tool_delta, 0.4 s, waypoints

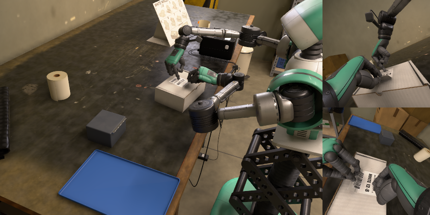R 119 650 1159, 24 97 -10, -72 10 -68, 0, tips 21 44 80, 17 48 125, 6 44 74, -10 40 66, -22 38 60. L 179 637 1113, -59 70 39, 72 68 -14, 0, tips 15 -38 124, 24 -47 125, 6 -53 125, -10 -42 56, -22 -42 51. Base. Camera 748, 3 59 81, 100 -5 0

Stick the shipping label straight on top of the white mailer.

R518495503500500500500t500500500i500500500m500500500r500500500l500500500 L500500500t503489497i498506497m500504498r500500500l500500500 B500500500
